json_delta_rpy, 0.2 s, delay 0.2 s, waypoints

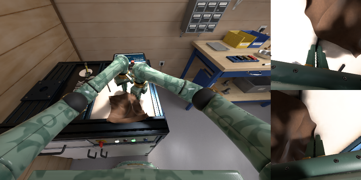R 490 -21 913, -2 2 -100, 80 -60 -3, 2. L 565 75 914, 0 1 -100, -51 86 1, 5. Base. Head 0 49. Camera 139 0 1388, 66 0 -75, 0 -100 0

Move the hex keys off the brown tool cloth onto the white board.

{"right": {"position": {"x": -1.5, "y": 1.0, "z": -1.5}, "rotation": {"roll": -0.1, "pitch": 0.3, "yaw": 0.2}, "grip": 0.04}, "left": {"position": {"x": -0.7, "y": -0.8, "z": 0.0}, "rotation": {"roll": -0.1, "pitch": -0.2, "yaw": 1.0}, "grip": 0.01}, "base": {"forward": 0.2, "left": -0.1, "turn_left": 0.0}, "head": {"pan": 0.1, "tilt": 0.0}}
